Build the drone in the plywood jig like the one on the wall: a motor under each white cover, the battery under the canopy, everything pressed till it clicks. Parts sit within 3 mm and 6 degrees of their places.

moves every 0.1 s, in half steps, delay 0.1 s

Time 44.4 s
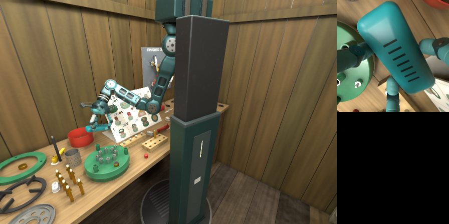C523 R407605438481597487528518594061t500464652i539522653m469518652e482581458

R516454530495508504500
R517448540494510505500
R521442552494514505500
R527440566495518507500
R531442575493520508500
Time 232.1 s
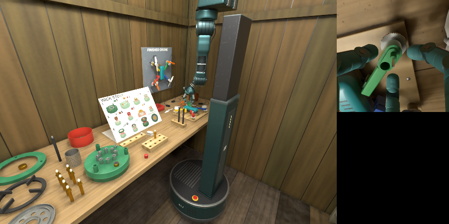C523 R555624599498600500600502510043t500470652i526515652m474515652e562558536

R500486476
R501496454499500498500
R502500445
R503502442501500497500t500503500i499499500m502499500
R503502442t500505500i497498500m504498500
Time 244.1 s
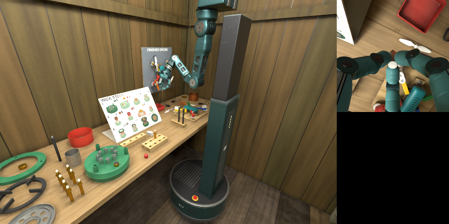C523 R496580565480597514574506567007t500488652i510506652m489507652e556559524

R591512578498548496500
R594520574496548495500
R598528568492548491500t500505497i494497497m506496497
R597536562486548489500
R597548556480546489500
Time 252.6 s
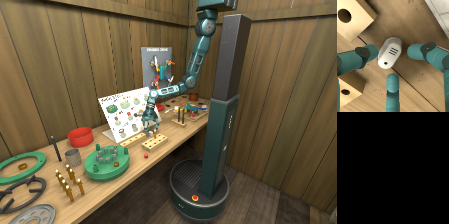C523 R472637479500600499534500594043t500470653i526515653m474515653e538556513

R500506500
hold
Rt500503500i497498500m503498500
Rt500505500i495497500m505497500
Rt500505500
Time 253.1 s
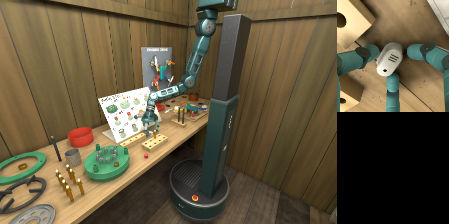C523 R472638479500600499534501594038t500473653i524514653m476514653e537556513

Rt500505500i495497500m505497500
Rt500505500i495497500m505497500
Rt500505500i495497500m505497500
Rt500502499i498499499m502499499
Rt500505498i494497497m506497497
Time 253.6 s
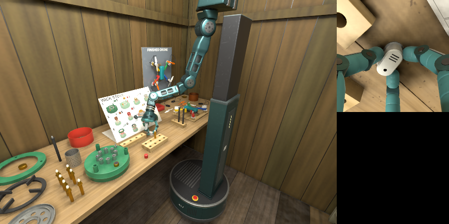C523 R472638479500600499534501594028t500478653i520511653m481511653e537556513

Rt500508496i490494495m510494495
Rt500510496i489493495m511494495
hold
Ri491494495m510494495
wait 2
R501478502
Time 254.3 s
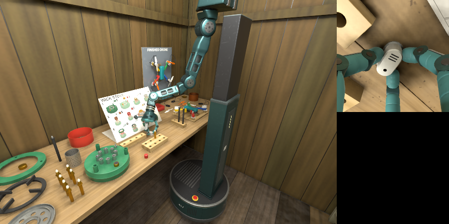C523 R472638479500600499534501594026t500478653i518510652m482511652e537556513

R499454503500498500500
R497434508500496500500
R496418515501496502500
R491404530498492510500
R490398546494484520500
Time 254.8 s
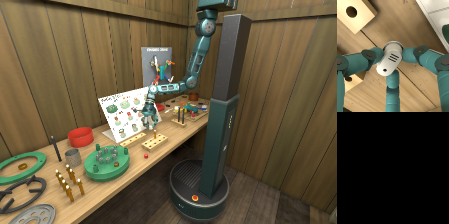C523 R471622482498600499531501595026t500478653i518510652m482511652e543558515

R488402567496478530500
R488410582498474536500
R489422594504472540500i491494496m510493495
R491434604513470540500i491494496m510493495
R497444608523468538500i491494496m510493495
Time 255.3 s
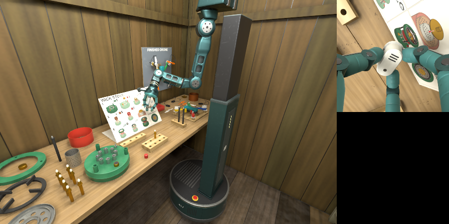C523 R467597503467594494507508599026t500478653i518510652m482511652e552559519

R503452612530470537500i491494496m510493495
R511462615537472534500i491494496m510493495
R521470617546472530500i492494496m509492495
R530476613553476527500i492494496m509492495
R537482608557480521500i492494496m509492495
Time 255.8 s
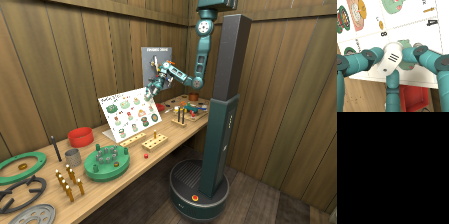C523 R470585534439578510482473595026t500478653i518510652m482511652e559559519

R541486604559482511500i492494496m509492495
R547488602563484503500i492494496m509492495
R556492598562488492500i492494496m509492495
R563494593560490482500i492494496m509492495
R569496588559490474500i492494496m509492495
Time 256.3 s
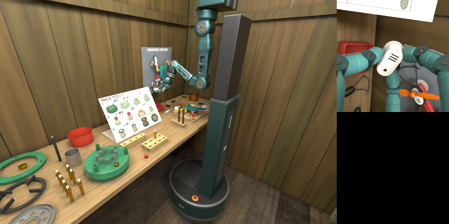C523 R483581563432562538470428563026t500478653i518510652m482511652e565559514

R574498583555492467500t500510496i492493496m509492495
R578500577548492459500i492493496m509492495
R582504571541492454500i492493496m509492495
R587508564536490447500i492493496m509492495
R590512556530490443500i492493496m509492495
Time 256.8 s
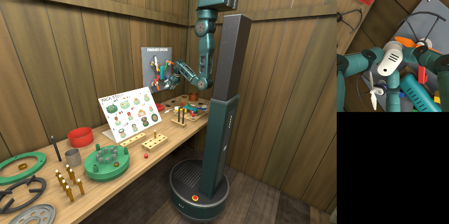C523 R505581584448561560439425524026t500478653i518510652m482511652e567559511

R592516549515488441500i492493496m509491495
R593520542503486437500i492493496m509491495
R595528537494482437500i492493496m509491495
R595540532487480440500i492493496m509491495
R594558524478476446500i492493496m509491495
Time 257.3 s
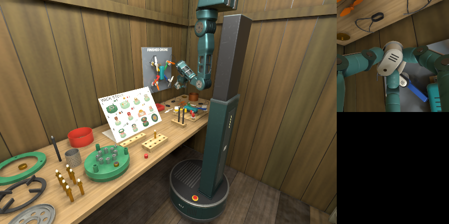C523 R531586596477578558406467507026t500478653i518510652m482511652e563559513

R591572517471474454500i493493496m509491495
R573584512462478464500i493493496m509491495
R552588508456484475500i493493496m509491495
R527574506454490485500i493493496m509491495
R511554506455496491500i493493496m509491495
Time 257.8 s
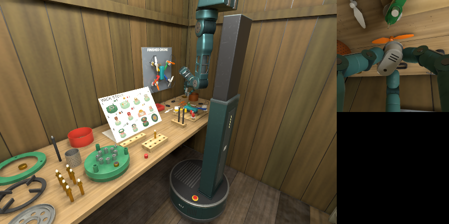C523 R551607599496596526400499492026t500478653i518510652m482511652e558559523

R504538505463498495500i493493496m508491495
R502528504471498498500i493493497m508491495
R502514499484500498500i493493497m508491495
Ri493493497m508491495
Ri493493496m508491495
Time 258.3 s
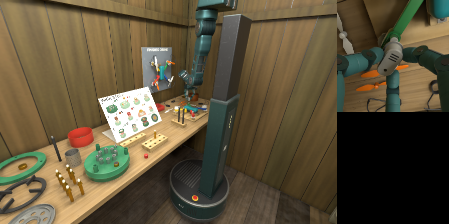C523 R552615599500600500400500491026t500478653i518510652m482511652e554558534

R500500500500500500500i493493496m508491495
Ri493493496m508491495
R500504500i493493496m508491495
R499518498504500498500i493493496m508491495
R500530496505502498500i493493496m508491495
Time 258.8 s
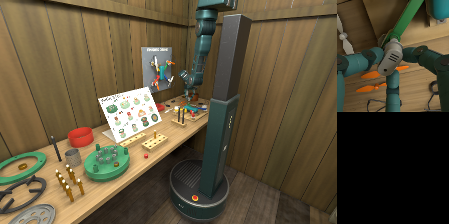C523 R552616599500600500400500491026t500478653i518510652m482511652e555558534

R501526497i494493496m508491495
R499518498i494493496m508491495
R498518501i494493496m508491495
R500520500i494493496m508491495
R500512500i494493497m508491495
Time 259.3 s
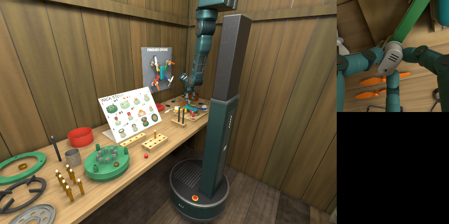C523 R552623598501600502400501492026t500478653i518510652m482511652e555558533

Ri494493497m508491495
R500500500i494493497m508491495
Ri494493497m508491495
Rt500508497i495495498m506493497
Rt500503499i498498499m502498499
Rt500499500i501500500m499500500
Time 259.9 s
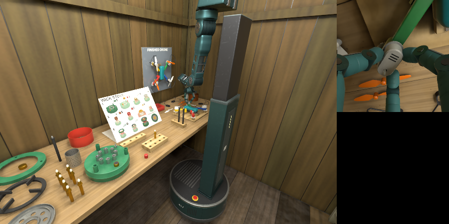C523 R552624598501600502400501492026t500478653i518511652m482511652e555558533

Rt500499500i501501500m499501500
Rt500498500i502501500m498501500
Rt500498500i502501500m498501500
Rt500495500i505503500m495503500
Rt500494500i506503500m494503500
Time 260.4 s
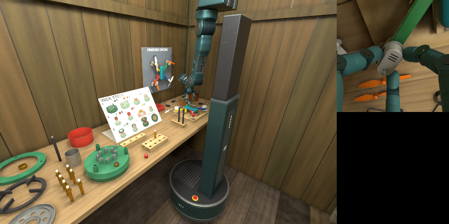C523 R552624598501600502400501492032t500475653i520512652m479512653e555558533

hold
Rt500498499
R500496500t500500499
R500478500t500501500
R504460500500502500500
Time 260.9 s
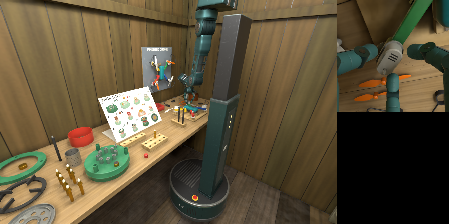C523 R552623598501600502400501492043t500470652i526515652m474515653e555558533

R527450501500510500500
R553452501500518500500
R583468501500528500500
R607486501498536501500
R619496502497540499500
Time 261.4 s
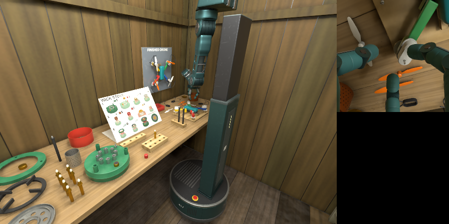C523 R566612598501600502400500509043t500470653i526515652m474515653e558558534

R622500503497540499500
R622506503500538500500
R622514503500536500500
R617526503499532498500
R608538503499528498500
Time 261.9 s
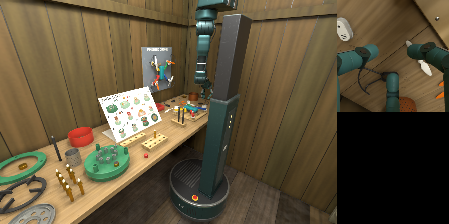C523 R599614599500600501410499543043t500470653i526515652m474515653e567555544

R590548502499522498500
R569554503499516498500
R543552503499510498500
R522546501
R509526500
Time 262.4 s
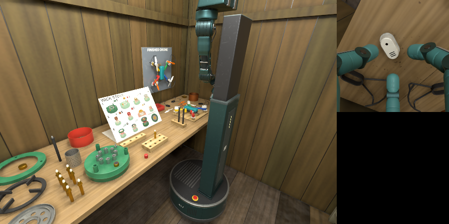C523 R619627599500600499418500557043t500470653i526515652m474515653e577550553

R503508501
hold
R500500500500502500500
hold
hold
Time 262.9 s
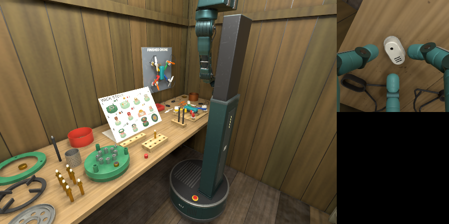C523 R620629599500600500419500558043t500470653i526515652m474515653e577550554

R497490499500490500500
R497478499500480500500
R499470498500474500500
R500462500500468500500
R500456500500462500500
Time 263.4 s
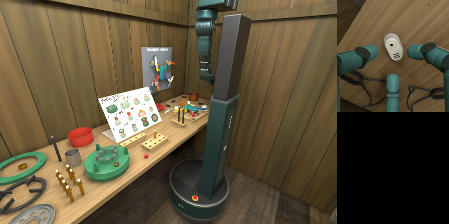C523 R619624599500600500410500545043t500470653i526515652m474515653e574553549

R500454500500458500500
R500456500500462500500
R500462500500466500500
R500470500500472500500
R500476500501478502500
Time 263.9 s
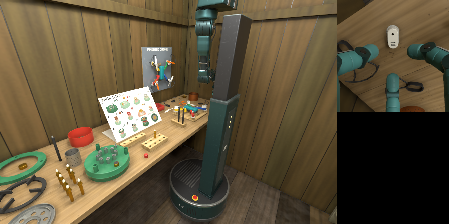C523 R619613599500600500401500511043t500470653i526515652m474515653e571555542

R502486499501488502500
R500496500500496500500
hold
R500500500
B500500501
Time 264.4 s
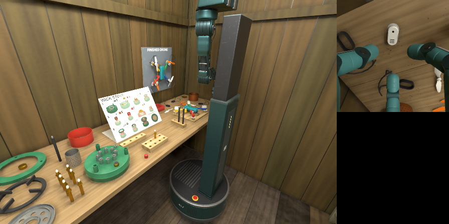C523 R619610599500600500400500503043t500470653i526515652m474515653e571556541

B500500508
B500500522
R498500501 B500500538
B500500551
B500500560
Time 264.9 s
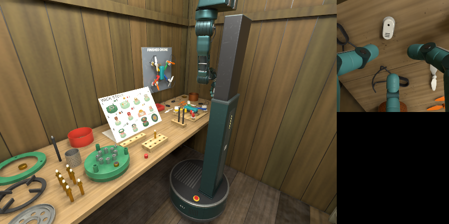C523 R612610603500600500400500495043t500470653i526515652m474515653e568555541

R498500501 B500500567
B500500570
B500500570
B500500567
B500500559
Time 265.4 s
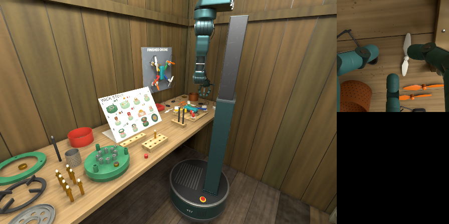C523 R585610609500600500405500469043t500470653i526515652m474515653e559555538

B500500548
B500500535
B500500520
R502500500 B498500505
B492500493
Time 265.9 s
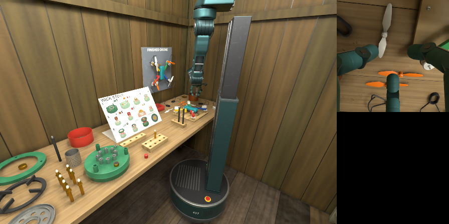C523 R571610609500600500410500456043t500470653i526515652m474515653e555555536

B482500483
B470501474
R510498498 B460501466
B451502460
B445502454
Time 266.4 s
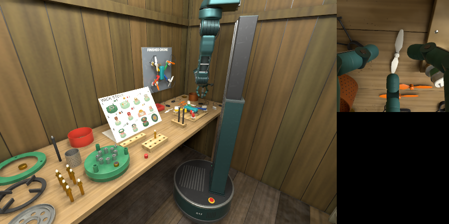C523 R594610606500600500407500464043t500470653i526515652m474515653e576555533

B439503450
B436503448
B435503447
B435503447
B437503448
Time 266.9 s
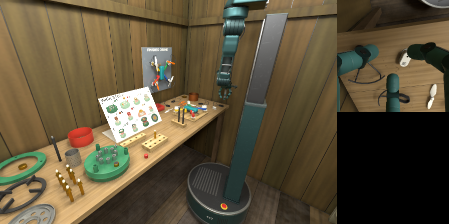C523 R647610589500600500401500483043t500470653i526515652m474515653e614555521

R500500498 B442503451
R498500499 B448503457
B455502464
B464501472
R494500502 B474501479
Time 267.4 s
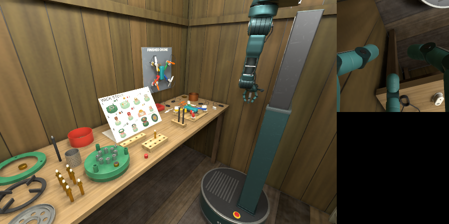C523 R688610566500600500400500500043t500470653i526515652m474515653e642555507

B484501487
hold
hold
hold
R496500502
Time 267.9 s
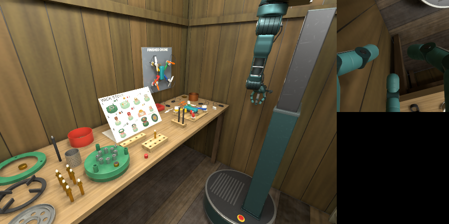C523 R695610562500600500400500503043t500470653i526515652m474515653e646555504

hold
hold
R484502507500490500500 B500500500
R462504519500478500500
R445506529500468500500
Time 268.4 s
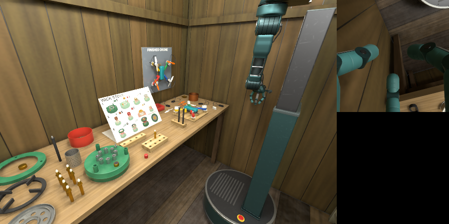C523 R692611563500600500400500498043t500470653i526515652m474515653e644556503

R433506532500462500500
R421506540500454500500
R412508544501448502500
R405510547501444502500
R401510549503442501500
